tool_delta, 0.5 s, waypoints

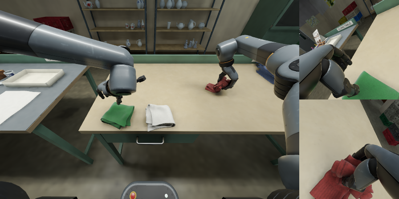R 462 382 518, -7 99 14, 80 14 -59, 16, tips 17 29 124, 25 62 125, 6 61 125, -14 61 121. L -173 332 343, -16 98 14, 75 22 -63, 54, tips 17 -12 123, 27 -82 125, 6 -82 125, -16 -82 121. Base. Head 0 45. Camera 1238, 0 71 71, 100 0 0

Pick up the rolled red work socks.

R493495455493500492484t501511498i499495499m500498499r501495500 L500500500500500500499t500500500i500500500m500500500r500500500 B500500500
